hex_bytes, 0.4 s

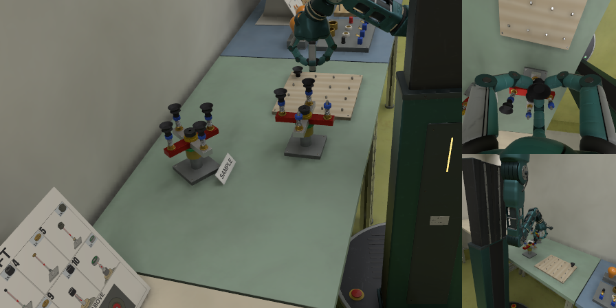R 143 684 1301, -1 100 1, 79 1 -61, 22, tips 0 -21 136, 17 10 136, -16 9 137. Base. Camera 877, -7 59 81, 99 12 0

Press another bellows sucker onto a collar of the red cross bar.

4EDB3175D7FF80A4EAF3A800800800800800800800800800800800800
